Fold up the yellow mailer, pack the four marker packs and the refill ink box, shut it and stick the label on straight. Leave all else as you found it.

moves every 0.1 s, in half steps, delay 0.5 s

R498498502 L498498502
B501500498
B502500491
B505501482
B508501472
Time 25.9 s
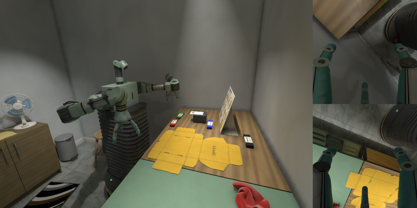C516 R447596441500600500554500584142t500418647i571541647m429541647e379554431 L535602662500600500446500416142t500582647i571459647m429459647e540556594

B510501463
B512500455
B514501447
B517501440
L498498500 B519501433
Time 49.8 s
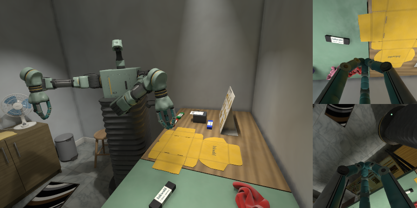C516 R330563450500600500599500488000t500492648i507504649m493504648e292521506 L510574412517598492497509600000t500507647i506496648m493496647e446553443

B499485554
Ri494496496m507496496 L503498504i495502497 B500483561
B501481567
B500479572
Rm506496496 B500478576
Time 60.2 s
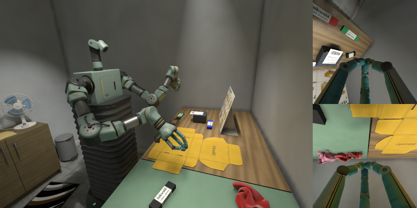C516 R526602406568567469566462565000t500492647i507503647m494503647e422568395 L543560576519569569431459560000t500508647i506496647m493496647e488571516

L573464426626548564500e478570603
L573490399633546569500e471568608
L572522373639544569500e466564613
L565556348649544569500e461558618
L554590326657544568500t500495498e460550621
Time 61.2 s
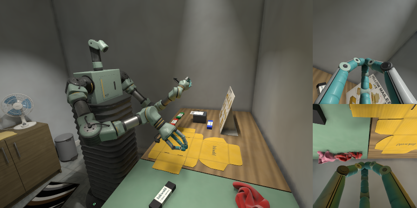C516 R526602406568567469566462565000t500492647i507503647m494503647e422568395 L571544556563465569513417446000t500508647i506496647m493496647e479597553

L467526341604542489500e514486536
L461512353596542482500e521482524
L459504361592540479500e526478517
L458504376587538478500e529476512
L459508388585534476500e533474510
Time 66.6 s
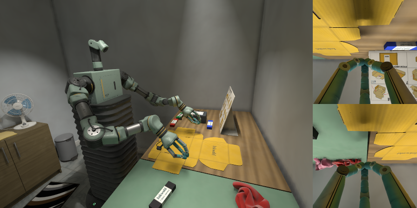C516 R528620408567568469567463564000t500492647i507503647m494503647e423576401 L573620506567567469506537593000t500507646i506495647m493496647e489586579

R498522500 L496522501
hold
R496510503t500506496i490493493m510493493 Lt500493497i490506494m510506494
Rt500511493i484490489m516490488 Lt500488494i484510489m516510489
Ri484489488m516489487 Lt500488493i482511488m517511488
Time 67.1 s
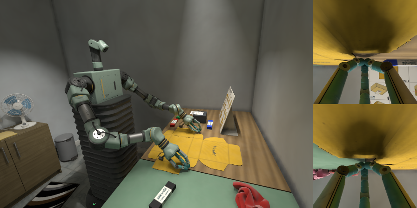C516 R529634409567567469567463565000t500492646i507503647m494503647e423582406 L574634508568567469506537593000t500507646i506495647m493496647e486590578

Ri484490489m516490488 L498506498t500488493
Rt500507496i489493492m512493492 L495506497i483512488
R498508509500498502500t500500499i497498498m503498498 L489504496500498502500t500488494
R499506515t500501499i495496497m505496497 L480502494i483512488
R500506520t500506496i489493493m512493492e509498506 L472502492i482512488
R497506523502498502500t500510494i485491489m516490488 L465502491500498502500
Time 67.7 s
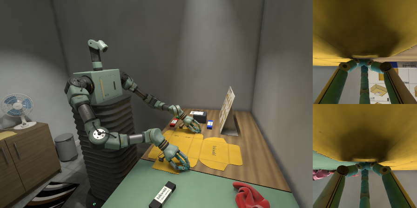C516 R529635409568567469566463565000t500494645i505503646m494503646e423582407 L574635508568566469506537593000t500504645i505495647m494495646e486590577

R479506519 L458502492t500487493i482513488m517511489
R461504508t500506496i490493492m512493491 L449502492
R443504502t500499500i499498499m503498498 L443502491
R434504497500502500500i500498499m502498498 L439502490500502500500
R432504496m502498499 L438502488t500490494i486510490m514509490
R431506494t500503498i494495496m508495495 L438502488t500497498i494505496m506504496
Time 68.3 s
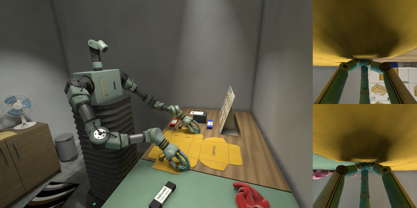C516 R530635411568567469566463565000t500493644i504504645m494503646e424582407 L571635507568566469505537593000t500504646i505495647m494495646e483592578

R433504493500502502500t500508495i488492491m514491490 L439502490500502502500t500498498i496504497m504503497
R433504493t500508495i488491490m515491489 L439502490500502502500
R433504493500504502500t500505497i491493493m511493492 L438504488500504502500i496503497
R436504495t500498501i500498500m502498499 L441504490
R450504496t500501501i497497499m505497498 L456504493
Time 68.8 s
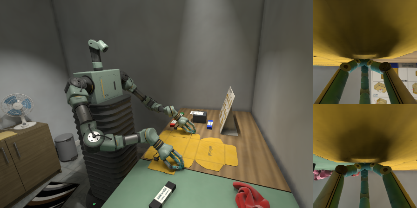C516 R521635412568567469566463565000t500493644i505504645m492503646e417584404 L562635506569566469505537593000t500505646i504495647m493496647e479595580

Rt500506498i490493494m512493493 Lt500496498i493505496m507505496
Rt500510495i485490490m518490489 L487502497
R492504502t500510495i485489490m518490489 Lt500498499i496503498m505503498
Ri485489490
Rt500498503i501498502m502500501 Lt500496498i494504496m507505496
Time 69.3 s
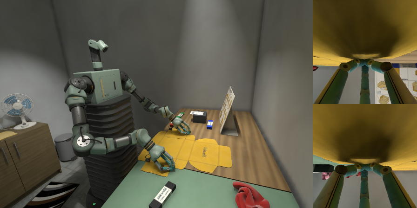C516 R508635410567567468567463564000t500493643i505504645m492503646e405585399 L550635504568566468507537593000t500506646i505495647m492496647e473600582

R495498503498498502500t500491502i509503501m494505500 L494502499502502502500t500494496i491505494m510506493
R489474506492490510500t500483502i516507501m487508500e509478484 L496494499511512504500t500501498i497501497m504503496
R481448518485480517500t500480502i517507500m488508499 L498486500520522508500t500512500i509495500m493497499
R468440543478472523500t500482502i516507501 L500476502529532510500t500519501i517490501m486493500
R458446572474468524500t500494500i509504500 L503470504533536510500t500517502i517490502m486492501
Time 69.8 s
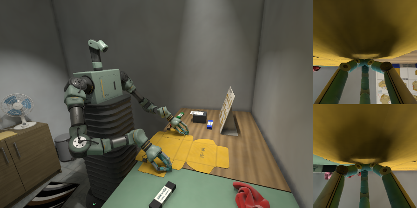C516 R506635410567567468567463564000t500494644i504504646m493503646e403585398 L549635503568566468507537593000t500506646i505495647m492496647e472600582

R448464594475466526500t500502500i501501500m499501500 L501468504533540512500i514493501m491494501
R444472605475464526500i498499500 L500468502531540512500t500502500i508497500
R442476606475464526500t500503500 L500468498531542512500i502500500m500499500
R442478606475464526500i498499500 L495472495529542510500t500499500i499501500
R444478605477462525500e539512533 L492474491527542511500t500499500i498502500
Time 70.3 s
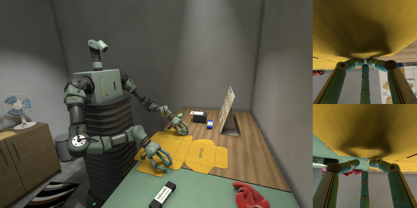C516 R504630412565569469564471571031t500475647i520511646m481511646e405582395 L548634503563571468514530594013t500517645i510492646m487494645e476597583

R445478607477462525500e545514538 L488476490527544511500i498502500
R443476608478462523500e548516543 L487478488525544511500t500499500m501500500
R443478608478462523500e548524553 L485480487523546512500
R442478606478462523500 L485482485521546512500t500499500i499501500
R442478606478460523500 L484482483521546512500
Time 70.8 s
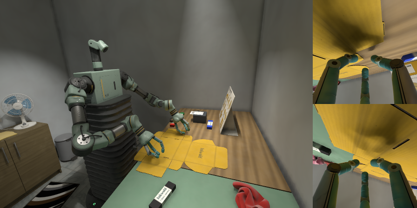C516 R492624433559575472546497589031t500477647i521512646m480512646e410584400 L548628503548582469541510591034t500525646i522486647m479489646e489585583

R443478608480460522500e551528577 L482482483519546512500
R448478603482462520500e567502566 L482482483519546512500
R462482573487472515500e562488542 L482484483517548513500
R478486541e543482522 L484484483515548513500
L484484483513548514500
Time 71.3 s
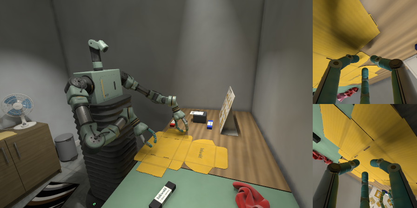C516 R481620454554580475520516596031t500477646i520512646m480512646e418588410 L545625501532590471566501575031t500524646i520488647m480489646e496578580

R495496503498498502500 L482482483511550514500
L482482481509550514500
L482484483509550514500
R496496501 L484484483507548515500
L485486485505546515500
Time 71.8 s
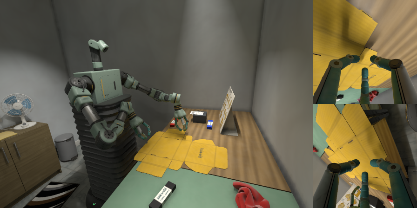C516 R473618470550584477499527596031t500477646i520512646m480512646e427589418 L542623498517595475584499554031t500523646i520488647m480489646e500573575

L487486488502534512500
hold
hold
hold
hold
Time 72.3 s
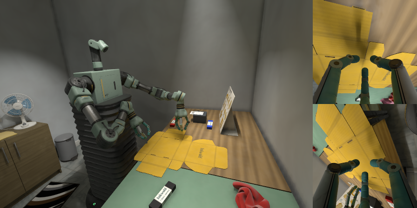C516 R473618470549584477498528596031t500477646i520512646m480512646e428588419 L539620494498598479598507520031t500523646i520488647m480489646e504568566

L498498500
hold
hold
hold
R494496499
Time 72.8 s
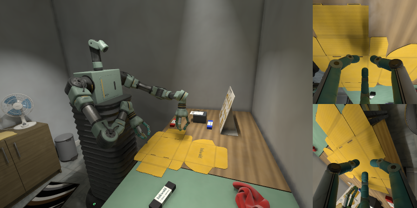C516 R473618470549584477498528596031t500477646i520512646m480512646e428588419 L538619493491598480599511508031t500523646i520488647m480489646e505566564

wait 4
Lt500503501i502499501m498498501
Lt500517505i515492504m486491504
Lt500534506i533481505m468481505
Lt500549500i544475500m457476500
Lt500541496i537479496m463479496
Li522487494
Lt500510497
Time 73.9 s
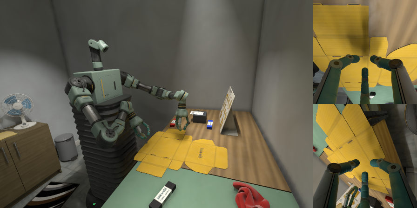C516 R472618470549584477498528596031t500477646i520512646m480512646e428588418 L538620493491598480599511508034t500525647i521488647m479488647e505567564

hold
hold
Rt500497501i502501501m498501501
Rt500483505i515508505m486508505
Rt500462505i533519505m467519505
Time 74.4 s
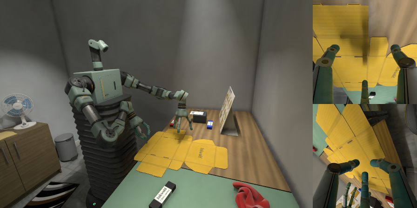C516 R472618470549584477498528596031t500477646i520512646m480512646e428588418 L538619493491598480599511509141t500579648i568461648m432461648e505567564

Rt500453500i543525500m457525500
Rt500461495i537522495m463521495
Rt500477495
Rt500489497
hold
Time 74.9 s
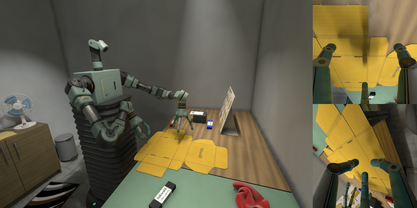C516 R472618470549584477498528596050t500466650i528516650m472516650e428588418 L538619493491598480599511509142t500582647i571459647m430459647e505567564

hold
Rt500501500i500499500m501500500 Lt500499500i499501500
R497498505t500514500i492495500m508496500e504498501 L495500495t500490500i492505500m507504500
R498502511t500513500i490494500m510494500e511494502 L492502489t500488500i490506500m510506500
R501504514t500511500i490495500m509494500e517490503 L489504486t500489499i490505499m509505499
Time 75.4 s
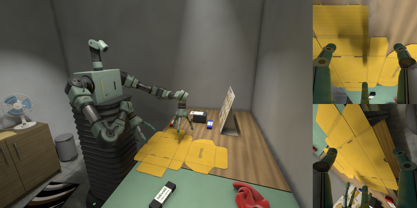C516 R472618470549584477498528596142t500419647i570541647m430540647e428588418 L538619493491598480599511509142t500582647i571459647m430459647e505567564

R501504514t500506499i491495499m509495499e519486504 L487506484t500492499i491505499m508505499
R501504514t500505500i490495500m509495500e521486504 L487506484t500494500i490506500m509505500
R501504514t500505500i490494500m510495500e519486504 L486506482t500495500i489506500m510506500
R501504514t500506500i490494500m510494500e521484504 L486506482t500495500i489507500m510506500
R501504514t500507500i490494500m510494500e519484504 L488506482t500493500i489506500m510506500
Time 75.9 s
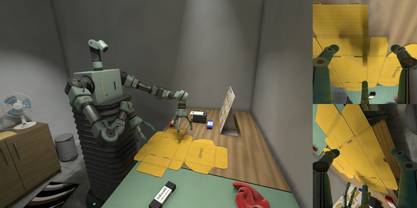C516 R472618470549584477498528596129t500429647i564537647m437537647e428588418 L537620493491598480599511509131t500574647i564463647m436463647e504567564

R501504514t500508500i490494500m510494500e520484506 L489506484t500492500i489506500m510506500
R501504516t500508500i490494497m510494497e520484506 L489506484t500491500i495503500m510506499
R501504516t500508500i490494493m510494493e522484508 L487506484t500491500i496503500m504502500
R501504516t500508500i490494489m510494489e520486508 L486506482t500491500i497502499m504502499
R501506514t500509499i495497493m505497493e516490507 L487506484t500491499
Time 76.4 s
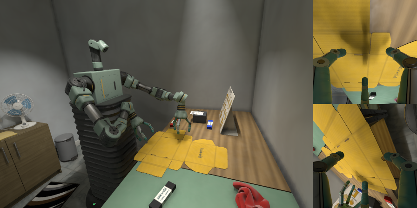C516 R473620473549584477498528596098t500439647i548528647m452528647e433584420 L535622489491598480599511508099t500562647i547473646m451472647e504568561

R501504514t500512493i496498494m504498494e510496510 L488506482t500498500i496502500m506503499
R499506515t500512490i497498496m503498496 L488506482t500495499i490505498m510506498
R499504515t500511488 L486506482t500498499i500499500m499500500
R499506515t500507497i496498498m504498498 L487506484i503498500m497498500
R501504514t500498501i500500499m501500499 L487506484
